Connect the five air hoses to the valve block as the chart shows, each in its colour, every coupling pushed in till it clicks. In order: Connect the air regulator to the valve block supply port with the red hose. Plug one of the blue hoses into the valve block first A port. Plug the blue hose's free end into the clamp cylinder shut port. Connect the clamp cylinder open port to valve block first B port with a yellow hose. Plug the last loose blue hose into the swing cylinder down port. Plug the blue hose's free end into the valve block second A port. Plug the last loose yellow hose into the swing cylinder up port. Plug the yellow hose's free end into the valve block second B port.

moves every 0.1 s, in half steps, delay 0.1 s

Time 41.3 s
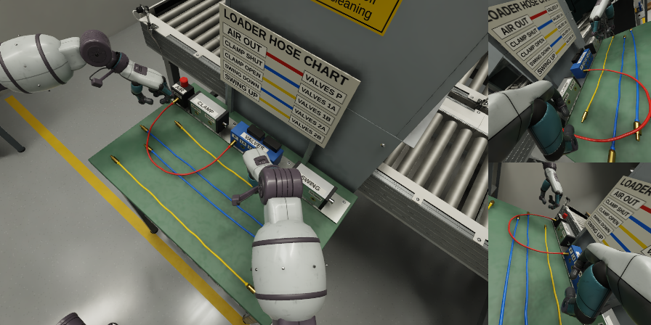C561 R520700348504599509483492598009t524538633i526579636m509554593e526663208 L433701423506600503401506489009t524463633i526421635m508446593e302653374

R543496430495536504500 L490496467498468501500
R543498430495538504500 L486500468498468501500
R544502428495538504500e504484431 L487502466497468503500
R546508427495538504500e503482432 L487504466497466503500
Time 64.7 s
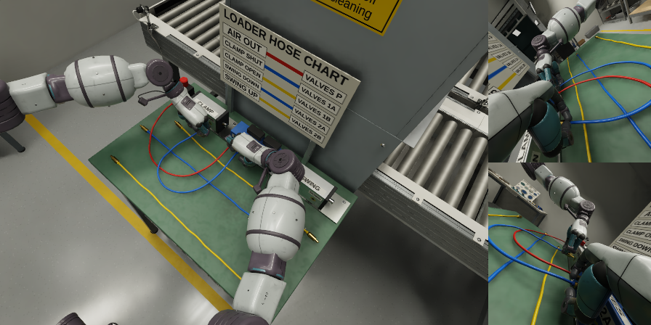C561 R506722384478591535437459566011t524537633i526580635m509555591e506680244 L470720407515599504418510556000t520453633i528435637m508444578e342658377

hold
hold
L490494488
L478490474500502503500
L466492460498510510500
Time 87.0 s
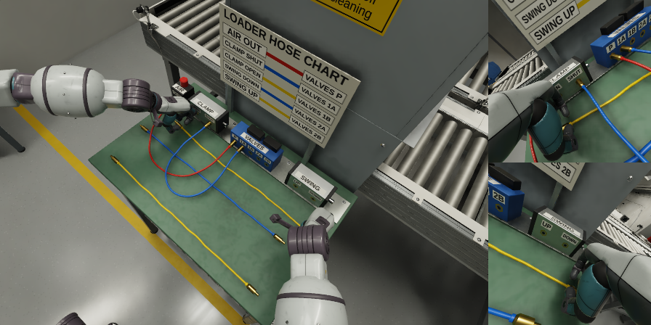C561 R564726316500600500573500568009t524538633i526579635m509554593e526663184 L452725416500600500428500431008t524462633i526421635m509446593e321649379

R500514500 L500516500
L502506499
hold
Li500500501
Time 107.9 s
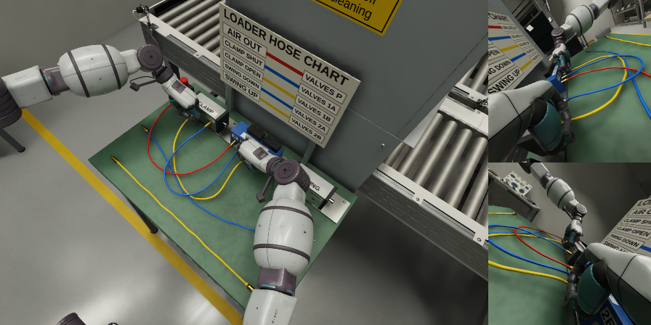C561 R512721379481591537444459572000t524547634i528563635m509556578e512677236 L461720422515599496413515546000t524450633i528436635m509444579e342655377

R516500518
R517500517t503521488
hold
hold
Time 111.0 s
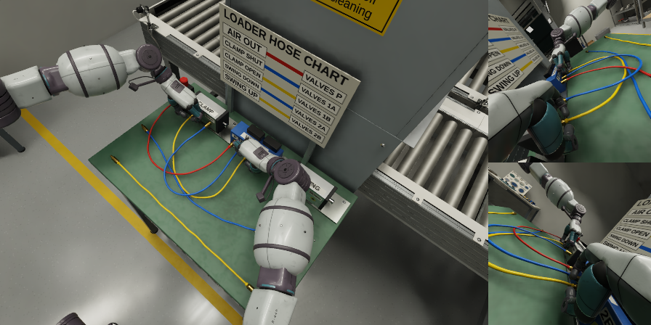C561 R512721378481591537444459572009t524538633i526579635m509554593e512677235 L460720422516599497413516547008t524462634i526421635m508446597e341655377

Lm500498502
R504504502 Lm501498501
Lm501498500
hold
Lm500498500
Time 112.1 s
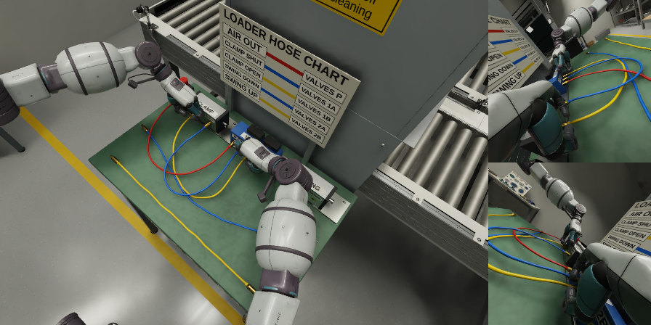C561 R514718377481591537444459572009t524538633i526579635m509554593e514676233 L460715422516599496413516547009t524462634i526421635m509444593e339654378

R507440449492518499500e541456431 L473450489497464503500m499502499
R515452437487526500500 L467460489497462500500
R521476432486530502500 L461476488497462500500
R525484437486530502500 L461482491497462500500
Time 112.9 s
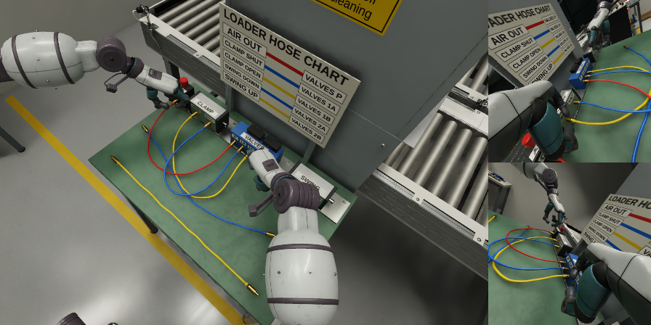C561 R521702353492596526474473593008t524538633i526579635m508554593e527659204 L446701419514599503401514495008t524462634i526421635m508445593e308640378

R526496444486530499500 L461496494497464500500e453476490
R524500445486530499500 L461498494498464501500
R526504444484530500500 L462500495498462501500
R527510443484530500500 L459506495498462501500
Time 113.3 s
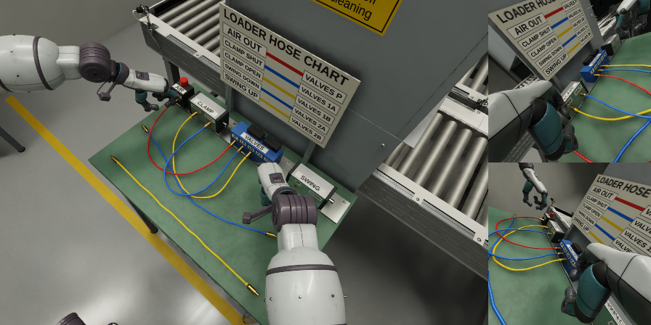C561 R527701340497599517496483599008t524538633i526579635m508554593e530652193 L438700418513599505407514467008t524462634i526421635m508445593e298635376

R528516440484530500500 L459508495500462503500
R528520437486528499500 L458510494500462503500
R529524436486526499500 L455516493498462501500
R528526440489522499500 L455522493498462501500
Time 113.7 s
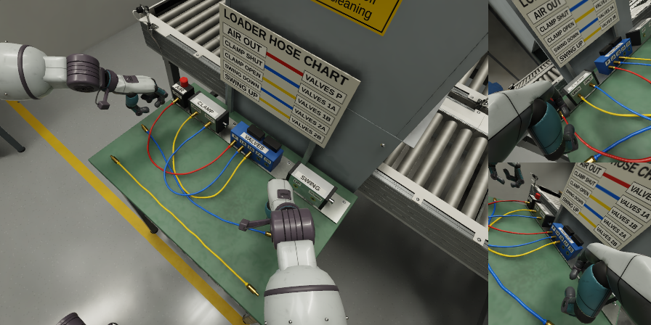C561 R532704328499600507516493598008t524538633i526579635m508554593e530650183 L430701417511599507418513445008t524462634i526421635m508445593e290635374

R522526452493514501500 L454524495501468502500
R519524460e497492469 L455528493501476502500
R512518471 L462526495498486501500
R509512479499500498500 L473520496
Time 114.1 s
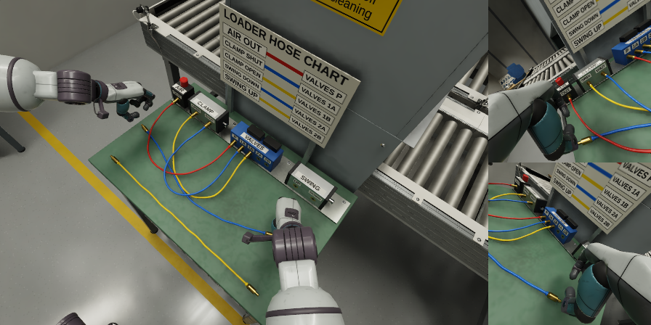C561 R538710315499600501529499596008t524538633i526579635m508554593e529649175 L418706416508599510436513424008t524462634i526421635m508445593e284638371

R502508490 L487512498
R502502499
L500500500
hold
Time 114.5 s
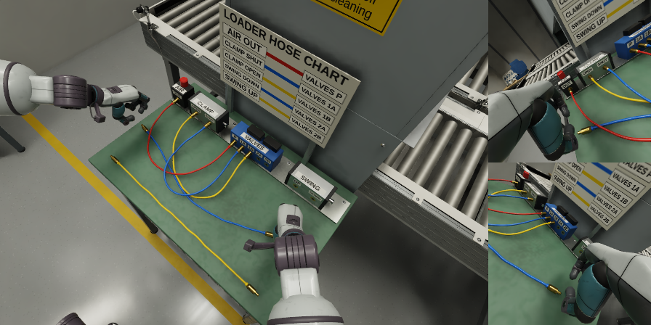C561 R539712312500600500529500596008t524538633i526579635m508554593e529649173 L415709415508599509437512423008t524462634i526421635m508445593e282638370

hold
hold
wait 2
R499498498
hold
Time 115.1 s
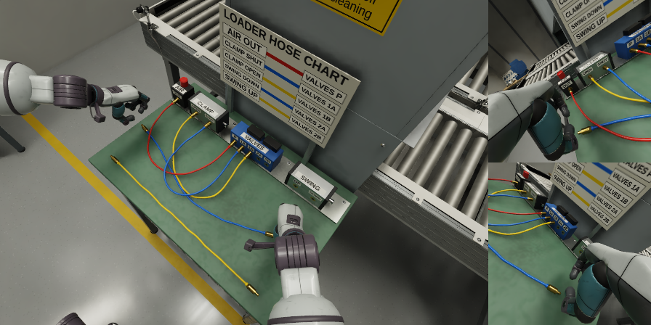C561 R539712312500600500529500596008t524538633i526579635m508554593e529649173 L415709415508599509437512423008t524462634i526421635m508445593e282638370

hold
hold
R488510505 L503520503495508504500t500502500i500498500
R477520509500502500500 L507540505492518509500t500503500e518500509
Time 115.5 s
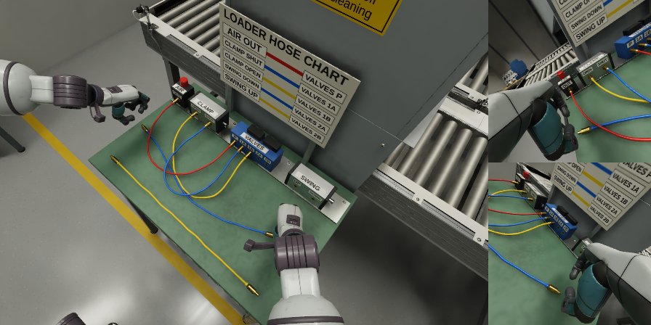C561 R538711312500600500529500596008t524538633i526579635m508554593e529648173 L415709415507599509437511424008t524462634i526421635m508445593e282638370

R469530510500504500500 L508550506489522512500e526500512
R469532510 L508546506489520509500e525502511
R472536508500502500500 L504546505492512506500
R480536507500502500500 L503546500
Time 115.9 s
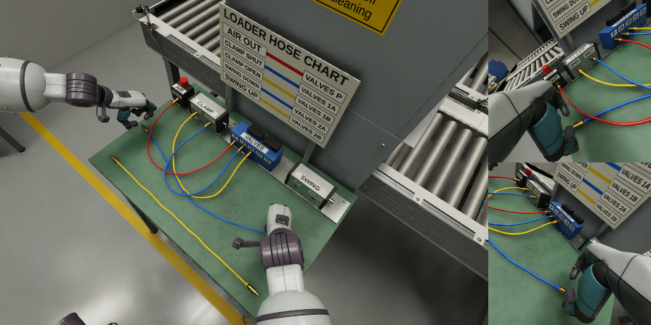C561 R532718314500600500531500595008t524538633i526579635m508554593e528651175 L416720416500600501426501433012t524465634i526419635m508445593e286638372

R485534504 L506540492
R491532502 L511532488
R496528501 L516518481
R498524501 L520506478
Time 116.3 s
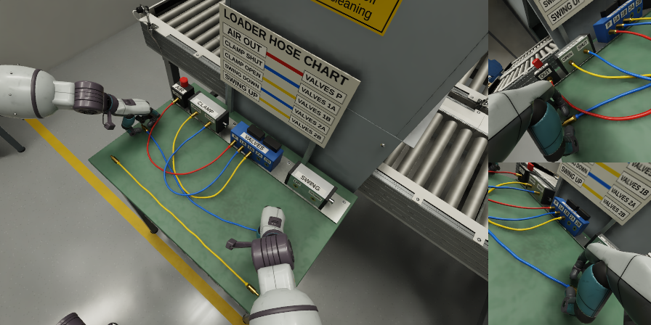C561 R529725315500600500532500595008t524538633i526579635m508554593e528655176 L418728414500600500425500434012t524465634i526419635m508445593e289642372

R500520500 L520502478i499499501
R500516500 L514502483
L508502491
R500502500
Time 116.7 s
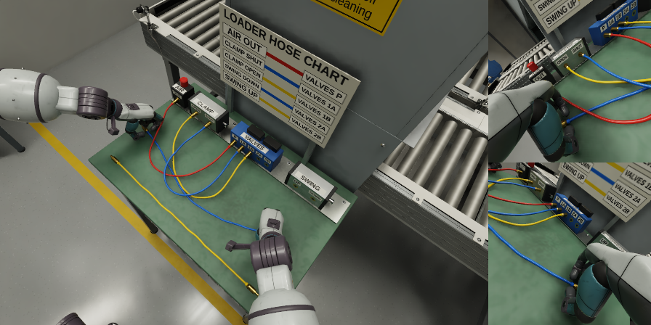C561 R529729315500600500532500595008t524538633i526578635m508554593e527657177 L421728410500600500425500434012t524465634i526419635m508445593e292643373

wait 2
Rt500503500i500497500 Lt500496499i500503500
Rt500504500i501496500 L502504499t500495500i501505500
Rt500504500
Rt500503500i501496501 L499504498i501505500
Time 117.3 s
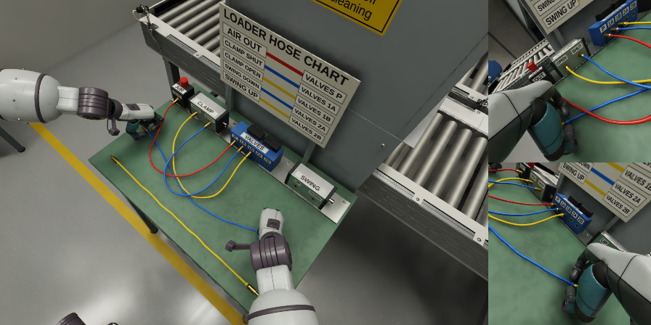C561 R529729315500600500532500595005t524540633i527576635m508554593e527657177 L422728410500600500425500434008t524462633i526421635m508445593e292643373

R500502500t500503500i500496501 Lt500499500i500504501
Rt500503500i500496501 Lt500498500i500504501
Rt500503500i500495500 Lt499497500i500504501
Rt500504500i500495500 Lt500496500i501505500
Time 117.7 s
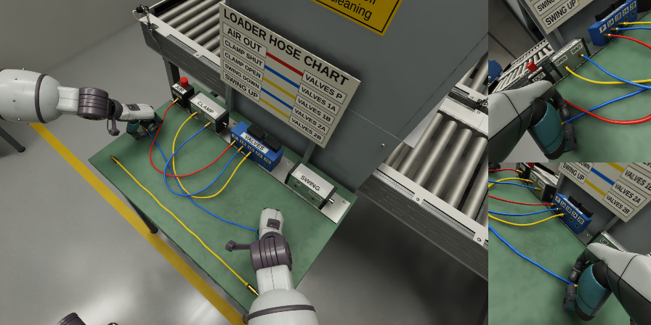C561 R529729315500600500532500595000t524544633i527571635m508554593e527657177 L422728410500600500425500434003t524460633i527427635m508445593e292643373

Ri500496500 Lt500496499i501505500
Rt500499500i501496501 Lt500496499i500505500
Ri501495500 Lt500496500i500504501
Lt500501500i500504500
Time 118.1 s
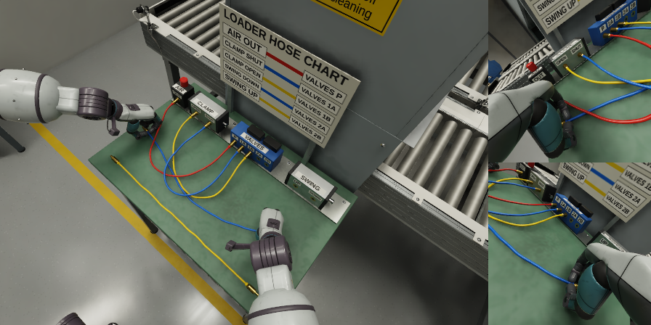C561 R529729315500600500532500595000t524545634i527568636m508554593e527657177 L422728410500600500425500434000t524456633i528432635m508445593e292643373

Ri500495499 Lt500499499i500501500
Rt500506498i500496498 Lt501491496i502507496m500500498
Rt501513494i502490494m501500497 L502506499t502484492i503513492m500501496
Rt502520490i503484490m501499496 Lt503480489i504518489
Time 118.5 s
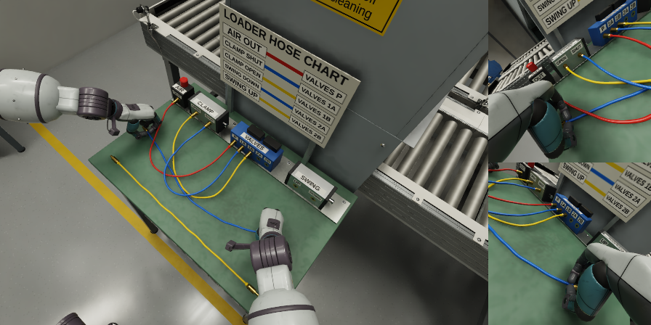C561 R529729315500600500532500595000t525543634i528565636m508554593e527657177 L422728410500600500425500434000t524456634i528433635m508445593e292643373

Rt502520489i503483489m500500496 Lm500500496
Ri503483489m500500496 Lm500500496
Rt502519490m500500496 Lt502487494i502511494m500500496
Rt502517491i503485491m500500496 Lt502489495i502509496m500500496
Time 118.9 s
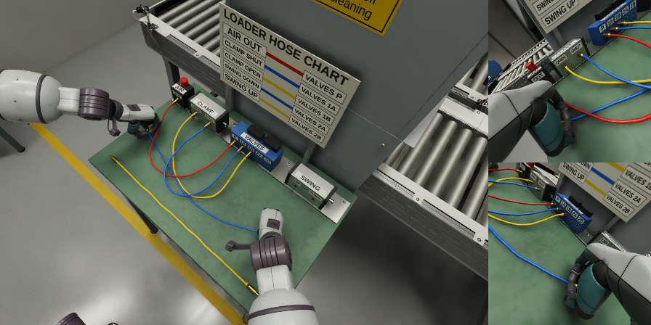C561 R529729315500600500532500595000t525547633i529563634m509554588e527657177 L422728410500600500425500434000t525451632i528437633m508446587e292644373

Rt501514493i502488493m500500496 Lt501493497i501505498m500500496
Rt501510496i502492496m500500496 Lt501490496i501508496m500500496
Rt501510495m500500496 Lt502488494i502510494m500500496
Rt501512494i501489494m500500497 Lt502486493i502512493m500499497
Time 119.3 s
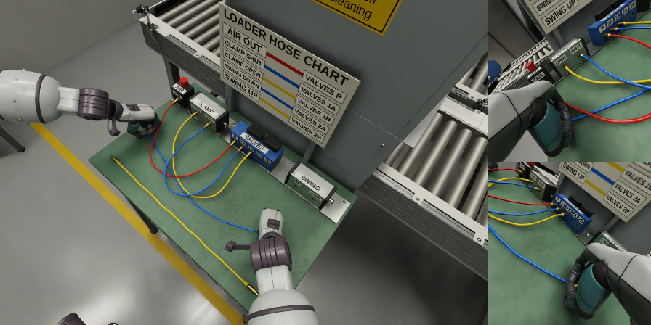C561 R529729315500600500532500595000t525547633i529563635m509554583e527657177 L422728410500600500425500434000t524452632i528437634m508446582e292643373

R499494498t500514492i500488492m500501498 L497492497t503484492i503514492
R497480497t501516491i501486491m500502498 L492472491t503483491i503515491m500499499e489482499
R489468483e503478482 L478462474t503482489i503517489
R475470461t501511494i502490494m500501498 L456470448t503483491i503515491
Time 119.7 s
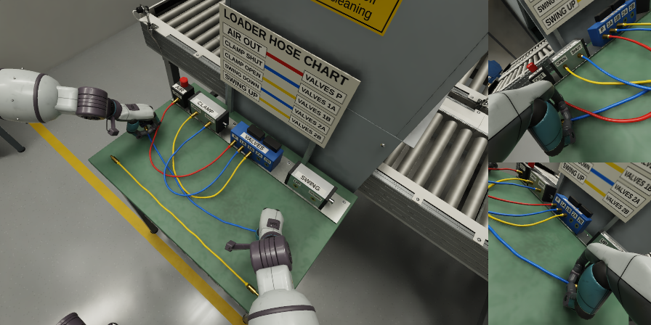C561 R529727315500600500532500595000t525547633i528563635m509555579e527657176 L421726409500600500425500434000t524451633i528437634m508445579e291642373

R462478443t500509495i501492495 L440482425t503484491
R453486429t501510495i502491495 L430486418t502487493i502512493m500499499
R452488425m500500501 L430484418500502500500t503485492i503514492m500499500
R451490424501496502500t501513493i502489493 L432486416499504498500t503483490i503515490
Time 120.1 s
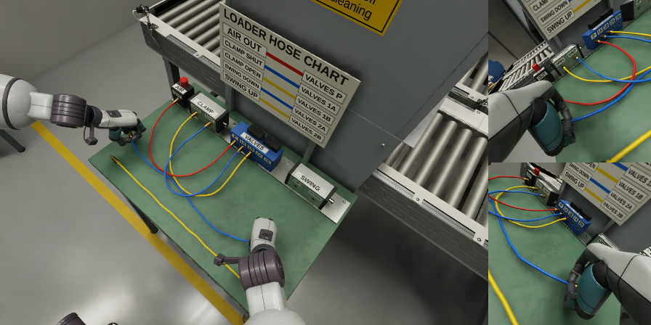C561 R521722304500600501532499595000t525547634i529564635m509556577e526652165 L409721395500600501425501434000t524451633i529437635m508444578e277639367

R454488427504488502500t500515492i498488492 L455476422500512497500t503481489i503517489
R457484431507480502500t500512494i499490494m500500501 L494456434500524494500
R470474449510474502500i501489493m500499502 L532444452501532492500e494478500
R489456481513470502500t501513493i502488493m500499503e489458457 L555442469501534489500e512486511
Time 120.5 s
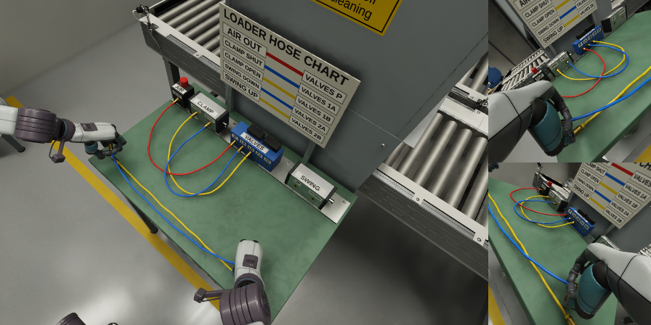C561 R511719288500600504524496597000t524547633i528564635m509556579e522646148 L400715378503600502419504441000t524451633i528437635m508444578e265635360

R504448505511470504500t502513493 L565448481501536489500e521496516
R513446518511470504500t501514493i500487492 L566458486501538489500e530500519
R517452523513470502500t501514492 L566464489501536486500e537500522
R523458525513472502500t501515492i501486491 L566470489501536486500e538500523
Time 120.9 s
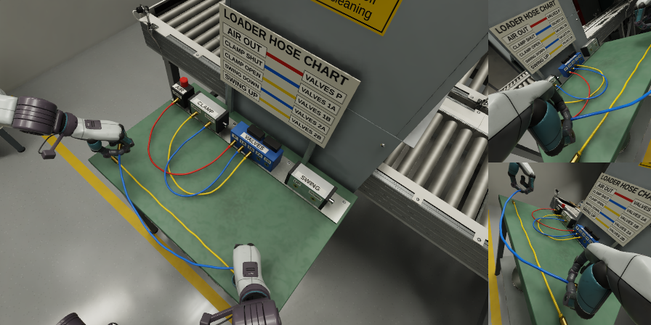C561 R510710286498599512505489599000t525547634i530564635m509555581e521639142 L411704373510599502408510461000t524451633i528437635m508444578e269633363

R529462528513472502500i502486491 L568474487502536487500e546498527
R533468530513470502500t502516491i502485490 L569480489504536486500
R537476531513470502500t502517491m500500499 L570486493501536486500
R540476532514472501500 L570488493501536486500
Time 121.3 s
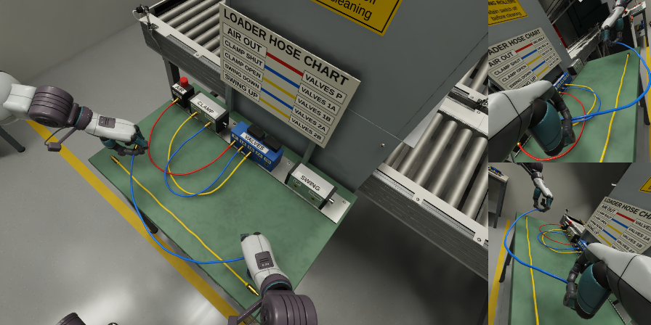C561 R516700293494598521481478596000t525548634i529563635m509555581e522639145 L428698369521598500403521491000t524451633i528437635m508444578e278633369

R540480532513472500500t502518490i503484489 L572490492502536487500
R543484532513472500500 L573490491502536487500
R545486535513470502500t502518489i503483488m500501499 L576490491502536487500
R548488538513470502500t503519489e513528562 L579492491504536486500
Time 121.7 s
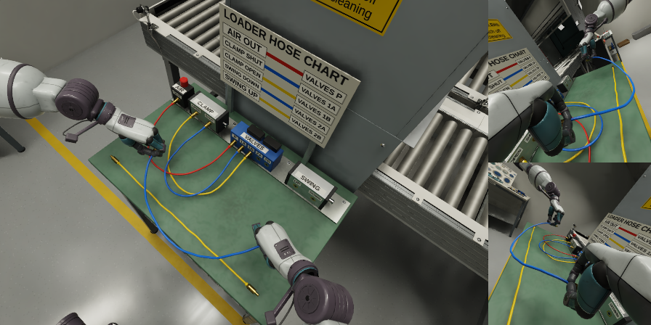C561 R525696300488595528461469587000t524548634i528563635m509555581e525644154 L444695367529596495406529518000t524451633i528437635m508444578e292636374

R550492541513472500500i504482488e514528572 L586490490503536485500
R556496544513472500500m500500499e513530581 L593488489502534487500
R561510548510476499500t502521488 L599492490502528490500e608536513
R566518557506482500500i504481486 L607492490502520493500e613524509
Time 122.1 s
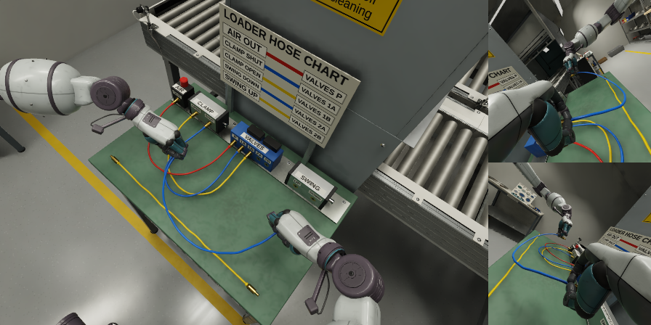C561 R535694309481592534444461573000t525547634i528565636m509556579e528650169 L462693364535593488417537543000t524451633i528437635m508444578e312645378

R563530556503490500500 L609498492502510496500e612516505
R555548553 L608508498e609514499
R548556548 L605518506e604516493
R542560543 L602528516e603520486
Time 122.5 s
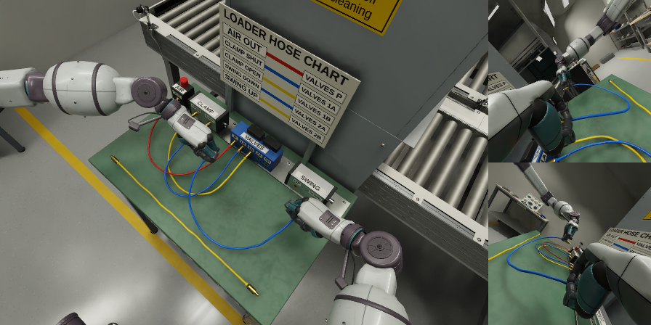C561 R547699319476590536438457566000t525548634i528565636m509556579e528656189 L483693363537592485423539551000t524451633i528437635m508444578e336650379

R537562537 L592540522e595526482
R530556532 L578546524e583528480
R522550523 L556550523502498499500e561528480
R515538518 L537546522e543524482
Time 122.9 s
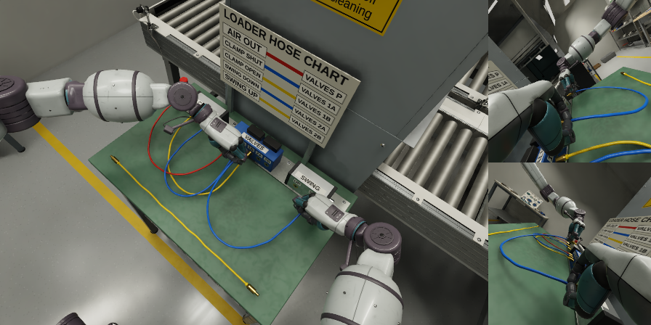C561 R556712327476590536438457566000t525548634i528565636m509556579e526661205 L504700366537592484423539551000t524451633i528437635m508444578e358655375

R509528511 L519538516
R504520507t502518489i504482487 L508528509
R505512503i504482488m500500499 L502514509t503482490i504516490
R501506502t501514492i503486491m500500498 L500508503t502486493i502512493m500500499
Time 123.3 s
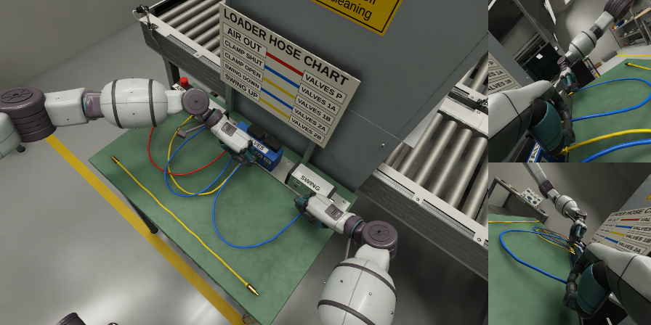C561 R559720331477591535438458567000t525548634i528565636m509556579e525664212 L512709370537592485423540550000t524451633i528437635m508444578e365660372

Rt501510494i502489493 Lt502490495i502509495
Lt501491495i501508495
Rm500500501
Ri500491494 Lm500500501
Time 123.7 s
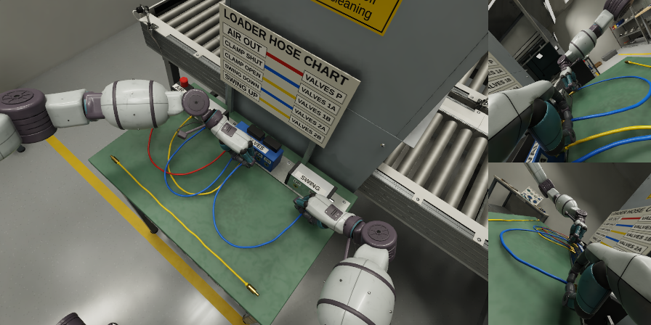C561 R559721331477591535438459567000t526547634i530564636m509556577e525664212 L512710370537592485423540550000t524451633i529437635m508444578e365660372

hold
hold
hold
hold
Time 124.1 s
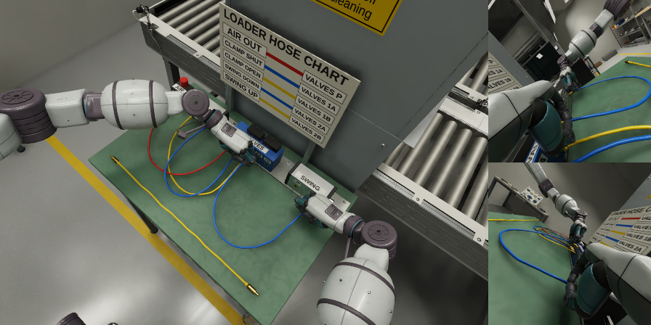C561 R559721331477591535438459567000t525547634i528564635m509556578e525664212 L512710370537592485423539550000t524451633i528436635m508444578e365660372

hold
hold
hold
hold
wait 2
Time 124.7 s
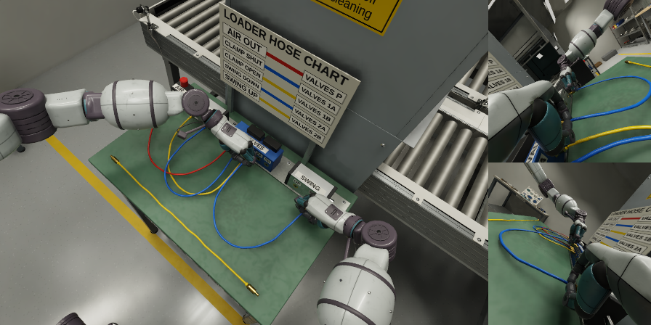C561 R559721331477591535438459567000t525547634i528564635m509556578e525664212 L512710370537592485423539550000t524451633i528436635m508444578e365660372

hold
hold
hold
hold
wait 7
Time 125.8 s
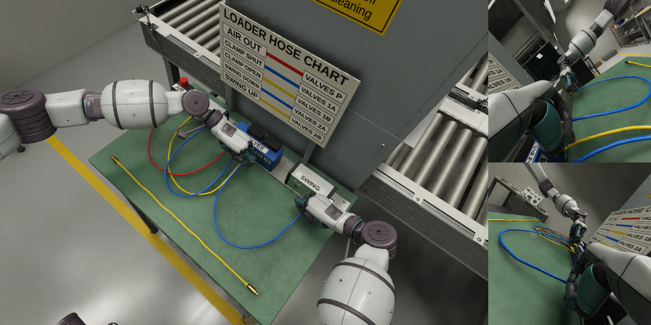C561 R559721331477591535438459567000t525547634i528563635m509556578e525664212 L512710370537592485423539550000t524451633i528437635m508444578e365660372

hold
hold
hold
Rt500511495
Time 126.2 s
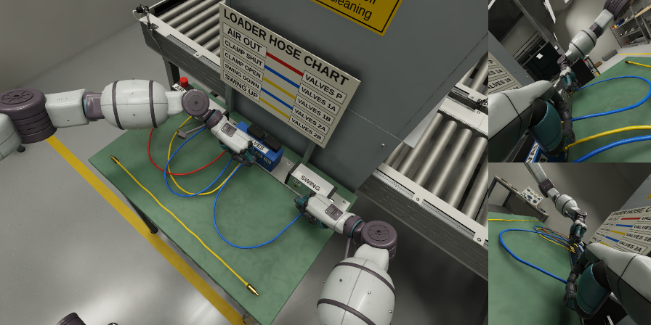C561 R559721331477591535438459567000t525547634i528563635m509556578e525664212 L512710370537592485423539550000t524451633i528436635m508444578e365660372

hold
hold
hold
hold
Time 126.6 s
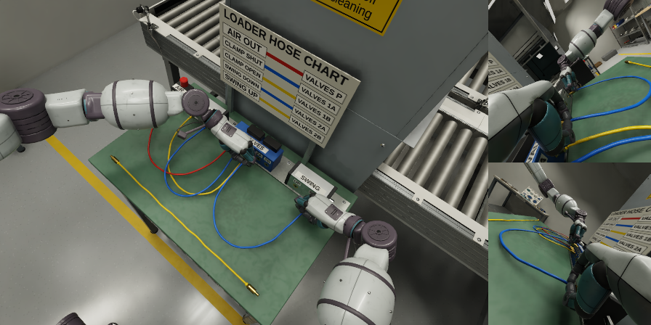C561 R559721331477591535438459567000t525547634i528564635m509556578e525664212 L512710370537592485423539550000t524451633i528436635m508444578e365660372

hold
hold
hold
hold
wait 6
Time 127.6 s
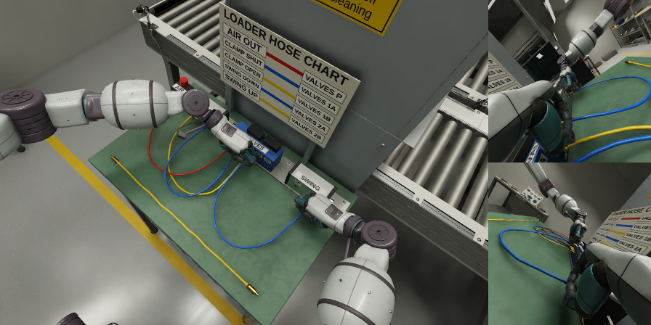C561 R559721331477591535438459567000t525547634i528564635m509556578e525664212 L512710370537592485423539550000t524451633i528436635m508444578e365660372

hold
hold
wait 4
R500496500502500499500t500512493i502489493
Rt500511494i502490494
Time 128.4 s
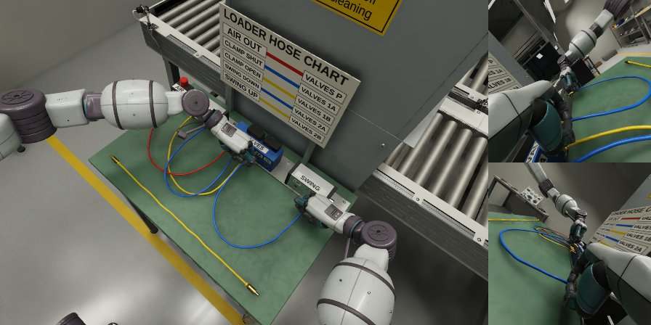C561 R559721331477591535438459567000t526547635i528564636m509556578e525664212 L512710370537592485423539550000t524451633i528436635m508444578e365660372

hold
hold
hold
hold
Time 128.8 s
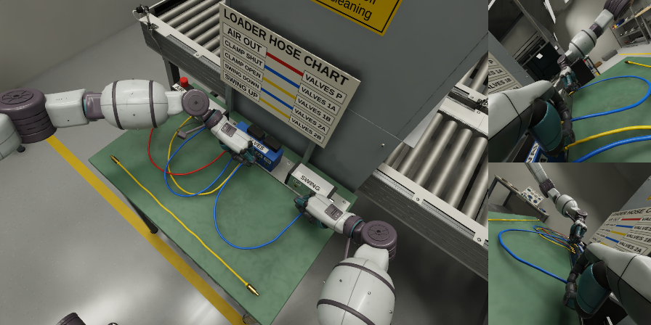C561 R559721331478591535438459566000t525547634i528564636m509556578e525664212 L512710370537592485423539550000t524451633i528436635m508444578e365660372

hold
hold
hold
hold
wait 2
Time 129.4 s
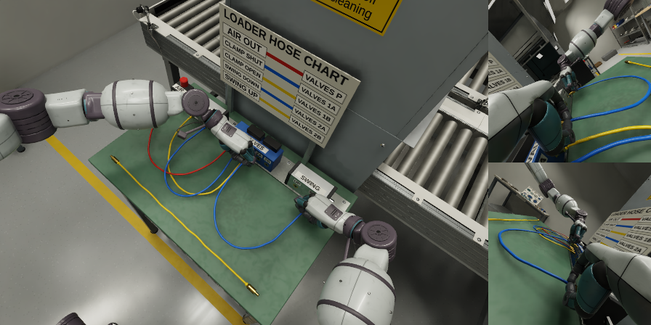C561 R559721331478591536438459566000t525547634i528564636m509556578e525664212 L512710370537592485423539550000t524451633i528436635m508444578e365660372

hold
hold
hold
hold
hold
R500500500
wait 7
R498502504
R496504508
R498504510
R502500509
